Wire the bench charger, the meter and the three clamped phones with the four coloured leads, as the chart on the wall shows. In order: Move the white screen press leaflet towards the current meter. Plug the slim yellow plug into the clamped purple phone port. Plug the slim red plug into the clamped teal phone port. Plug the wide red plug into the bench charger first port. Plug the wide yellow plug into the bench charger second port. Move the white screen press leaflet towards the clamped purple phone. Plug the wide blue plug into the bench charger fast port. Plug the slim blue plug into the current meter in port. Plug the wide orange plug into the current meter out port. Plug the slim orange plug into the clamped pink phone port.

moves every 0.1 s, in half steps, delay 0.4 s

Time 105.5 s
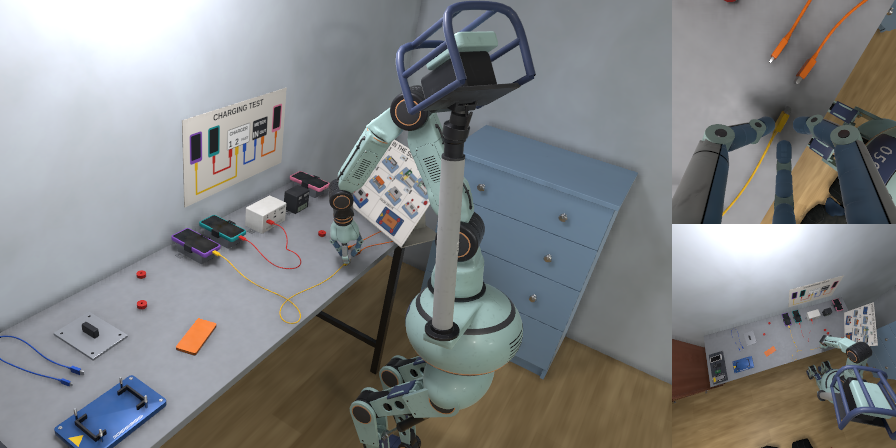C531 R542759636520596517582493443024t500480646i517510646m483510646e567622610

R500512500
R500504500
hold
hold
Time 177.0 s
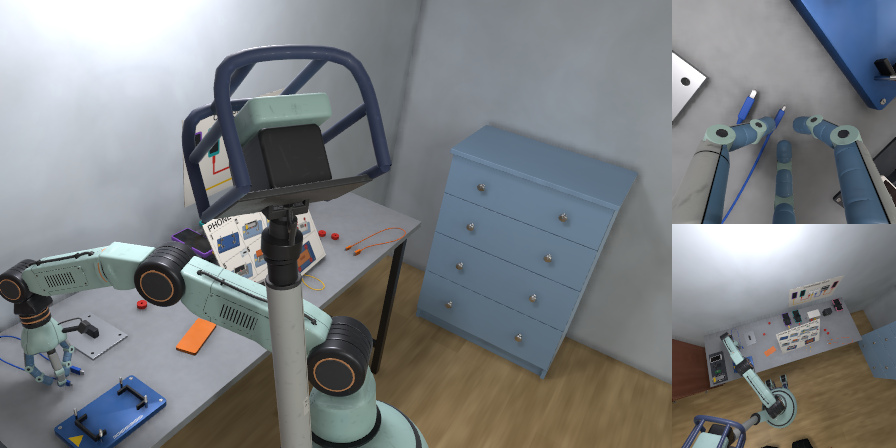C531 R370763490522596485467493406024t500480647i517510647m483510647e437676482

Rt500498501m496499502
Rm495499503
Rt500497502m494499503
hold
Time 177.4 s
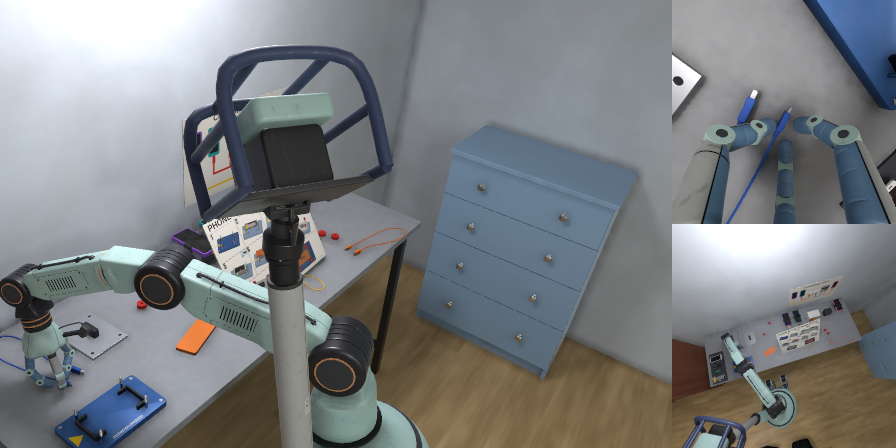C531 R370765491521597485466493406021t500482645i517510647m486511645e437678482

R501526498t500496502m493499504
R501528498m492498504
R498502499500500500500t500496503m491498505
R500502500498500499500t500496503
Rm490500504
Rt500500499
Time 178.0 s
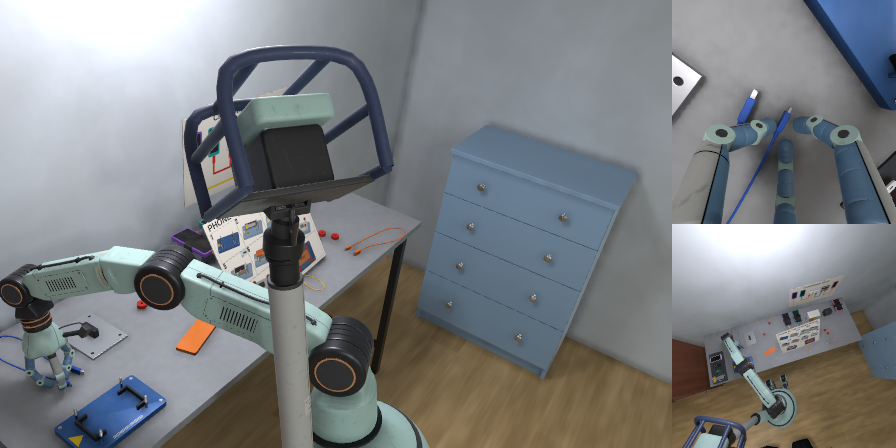C531 R370765491521597486466494406021t500482645i517510647m486510645e437678482

Rt500501499m491501503
hold
R503508500t500507499i496497500m502497501
R504508501498498496500m504498500
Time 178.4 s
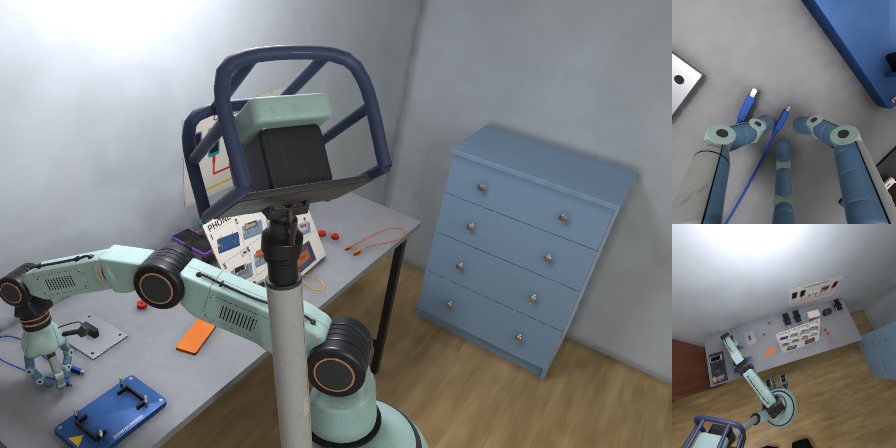C531 R370765490521597485466493406024t500478648i517510647m484509647e437677482

R504510501t500506500i496497500m505497500
Rt500505500i495497500m505497500
R504506498t500505500i495498500m503498501
Rt500501499i499499499m499500500
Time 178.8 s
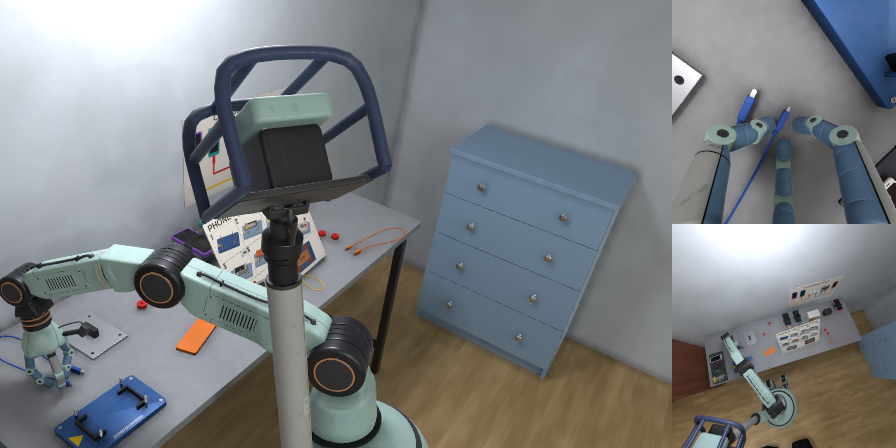C531 R370765490521597485466493406020t500482647i516509647m484508647e437677482

R504508498t500505498i494496497m505497498
Rt500508496i490493494m509494495
Rt500509496i489493494m510494495
hold
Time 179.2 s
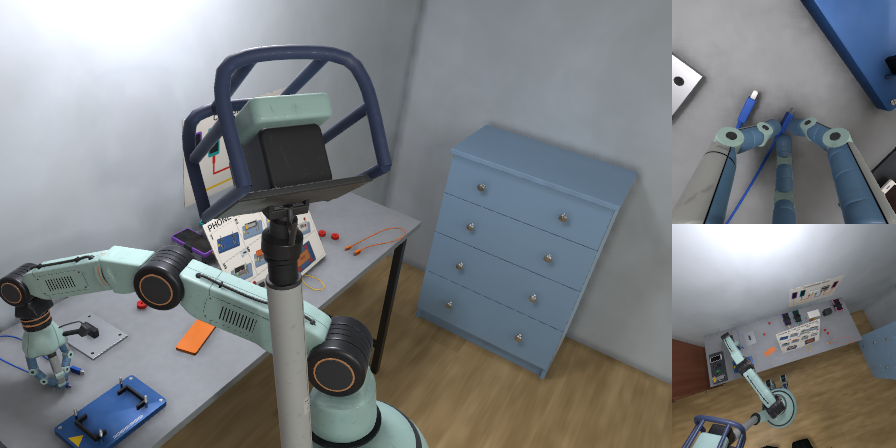C531 R370765491522596485467493406009t500487647i511507647m491506647e437678482

hold
R501504498
R501502498
R501496498
